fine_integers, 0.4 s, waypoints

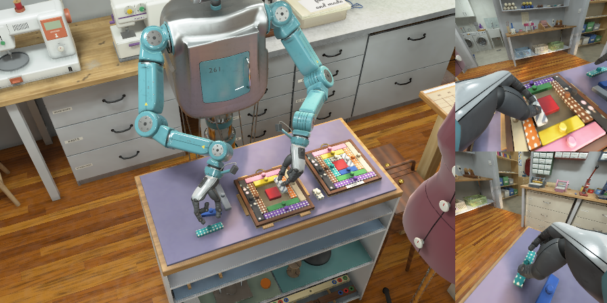R 609 -232 74, 57 6 -82, 10 -100 0, 23, tips 15 20 124, 15 73 125, 6 43 74. L 539 59 64, 1 -58 -82, -100 -1 0, 2, tips 16 -36 125, 15 -62 126, 6 -44 65. Base. Camera 1480 -440 1293, -67 21 -71, 34 94 -3
60871,-23230,7388,-29639,-1461,-9331,2299,1516,2042,12415,1519,7347,12500,644,4336,7414,53904,5947,6403,18859,-18604,5982,172,1642,-3624,12464,1527,-6189,12556,625,-4402,6524,0,0,0

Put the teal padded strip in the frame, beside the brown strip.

60987,-24129,5288,-29769,-894,-9360,2338,1531,2031,12431,1511,7325,12501,643,4342,7432,53903,5970,6437,18869,-18595,5986,0,1746,-4243,12328,1572,-5501,12365,612,-4404,6478,-12,27,2
